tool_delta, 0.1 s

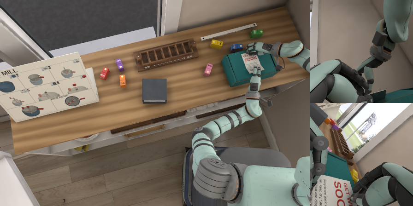R 468 1077 526, -30 94 16, -83 -34 43, 2, tips 14 32 104, 18 47 105, 4 47 105. L 497 1071 430, 33 36 87, 29 84 -46, 11, tips 11 -25 103, 17 -47 105, 3 -50 104. Base. Camera 1172, 0 97 24, 100 0 0

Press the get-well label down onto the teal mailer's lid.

R500499502500500500504t498496501i500500500m500500500 L504508486499500500499t503499500i500500500m500500500 B500500500
